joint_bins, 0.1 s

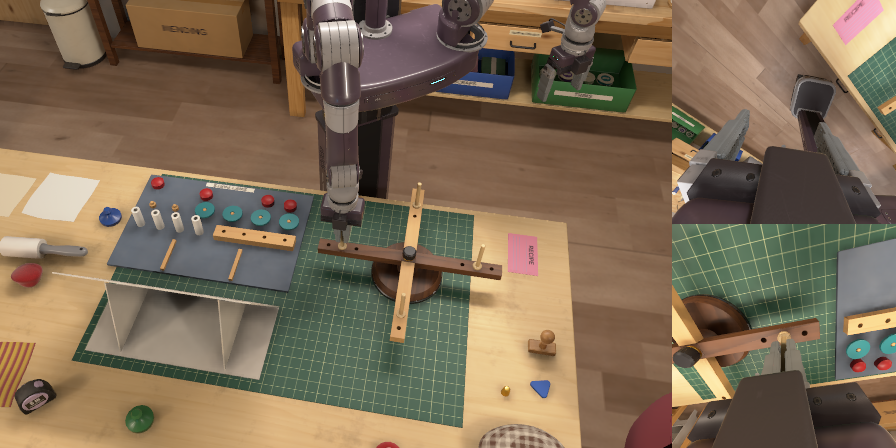R joints 18 22 60 88 0 9 17, 345 -280 126, -1 0 -100, -58 -82 0, 9. L joints 35 16 3 136 0 25 -35, 286 345 313, 0 0 -100, 0 -100 0, 94. Torso joints 938. Base. Camera 1168 -665 1311, -57 25 -78, 42 91 -1

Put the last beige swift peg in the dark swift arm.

128 128 128 128 128 128 128 0 128 128 128 128 128 128 128 255 128 128 128 128
